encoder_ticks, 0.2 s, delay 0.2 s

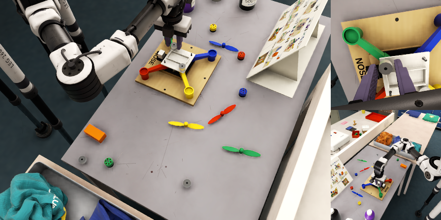R joints 37 94 -87 124 94 -90 -7, 600 169 88, 0 0 -100, 100 8 0, 29. Torso joints 536. Base. Camera 965 -440 896, -29 40 -87, 87 48 -7
2470,3114,1054,3464,3122,1022,1967,29,536,0,0,2048

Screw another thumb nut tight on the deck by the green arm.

2470,3095,1063,3464,3113,1006,1355,29,536,0,0,2048
